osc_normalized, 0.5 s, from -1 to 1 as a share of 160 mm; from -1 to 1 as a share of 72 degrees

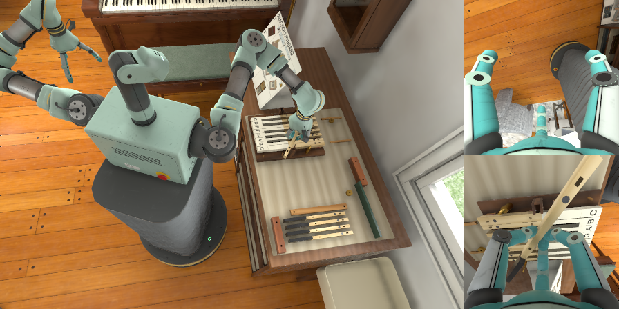R 322 -467 144, 0 -1 -100, 20 98 -1, 6, tips 0 -15 145, 5 7 142, -6 7 142. L 289 454 300, 0 0 -100, 64 -77 0, 142, tips 0 82 147, 71 -41 147, -71 -41 147. Base. Camera -339 -325 1082, 47 8 -88, 27 -96 5

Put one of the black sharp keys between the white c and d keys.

[0.307, 0.007, -0.001, -0.007, -0.003, 0.525, 0.81, 0.000, 0.000, 0.000, 0.000, 0.000, 0.000, 0.000, 0.000, 0.000, 0.000, 0.000, 0.000, 0.000, 0.000, 0.000, -1.00, 0.000, 0.000, 0.000, 0.000, 0.000, 0.000, 0.000, 0.000, 0.000, 0.000, 0.000, 0.000]
